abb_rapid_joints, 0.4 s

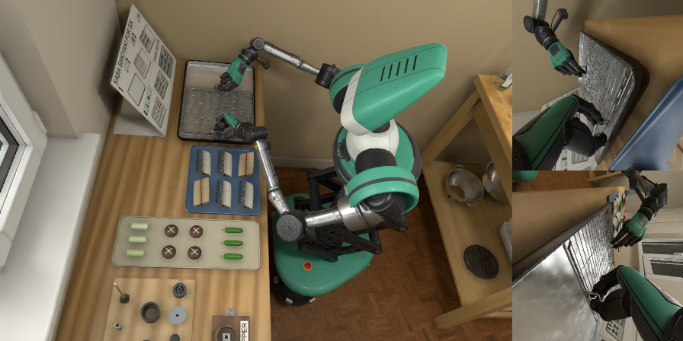R joints 9 51 21 97 93 -72 -111, 531 -421 34, 71 -4 -70, 4 100 -1, 0, tips 15 41 124, 23 55 124, 6 55 125, -10 42 58, -22 41 52. L joints 57 5 -60 96 24 -59 -36, 539 -174 34, 70 -2 -71, 3 100 -1, 17, tips 15 -30 124, 23 -60 124, 6 -65 125, -10 -40 64, -21 -39 58. Torso joints 184. Base. Camera 560 723 1191, -12 -53 -84, -99 3 12
T_ROB_R: MoveAbsJ [9.3,50.6,20.8,97.3,93.5,-72.2,-111.3], vmax, fine, tool0;
T_ROB_R: g_MoveTo 0.0;
T_ROB_R: Set_thumb [14.9,40.5,123.6];
T_ROB_R: Set_index [23.0,55.2,124.4];
T_ROB_R: Set_middle [6.4,55.3,125.0];
T_ROB_R: Set_ring [-9.9,42.3,58.0];
T_ROB_R: Set_little [-22.3,41.2,52.3];
T_ROB_L: MoveAbsJ [56.9,4.8,-60.3,95.8,24.1,-59.4,-35.8], vmax, fine, tool0;
T_ROB_L: g_MoveTo 16.7;
T_ROB_L: Set_thumb [14.9,-30.5,124.3];
T_ROB_L: Set_index [23.0,-59.7,123.9];
T_ROB_L: Set_middle [6.5,-64.5,125.2];
T_ROB_L: Set_ring [-9.8,-39.9,64.0];
T_ROB_L: Set_little [-21.0,-39.4,57.6];
Set_torso [183.9];
Set_base [0.0,0.0,0.0];

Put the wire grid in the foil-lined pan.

T_ROB_R: MoveAbsJ [9.3,50.6,20.8,97.2,93.5,-72.2,-111.3], vmax, fine, tool0;
T_ROB_R: g_MoveTo 21.5;
T_ROB_R: Set_thumb [14.8,29.3,124.6];
T_ROB_R: Set_index [24.0,65.7,125.4];
T_ROB_R: Set_middle [6.4,64.8,125.0];
T_ROB_R: Set_ring [-9.9,41.3,60.0];
T_ROB_R: Set_little [-21.0,39.5,57.6];
T_ROB_L: MoveAbsJ [56.9,4.7,-60.4,95.5,24.1,-59.3,-35.9], vmax, fine, tool0;
T_ROB_L: g_MoveTo 26.2;
T_ROB_L: Set_thumb [15.0,-27.9,124.4];
T_ROB_L: Set_index [24.0,-71.7,126.1];
T_ROB_L: Set_middle [6.5,-65.3,125.3];
T_ROB_L: Set_ring [-9.8,-39.9,65.8];
T_ROB_L: Set_little [-20.9,-39.1,58.9];
